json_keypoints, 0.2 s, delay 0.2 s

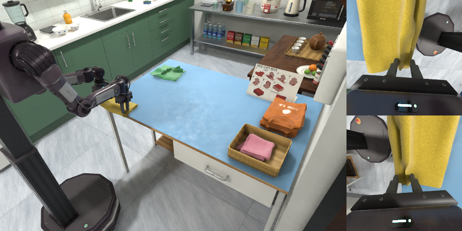R 482 -139 824, -15 -2 -99, 99 7 -15, 32. L 478 79 826, -15 -1 -99, -99 -7 15, 32. Base. Camera -269 -1141 1739, 60 49 -63, 59 -81 -6
{"right": {"points": [500.4, -137.6, 942.3, 456.6, -141.2, 827.6, 508.3, -137.7, 819.8]}, "left": {"points": [496.0, 80.1, 944.8, 452.1, 76.7, 830.2, 503.7, 80.4, 822.2]}, "base": [0.0, 0.0, 0.000]}

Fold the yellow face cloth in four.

{"right": {"points": [497.5, -137.9, 952.2, 453.4, -141.6, 837.6, 505.0, -138.1, 829.6]}, "left": {"points": [492.1, 79.7, 954.8, 447.6, 76.3, 840.4, 499.2, 80.0, 832.2]}, "base": [0.0, -0.2, 0.000]}
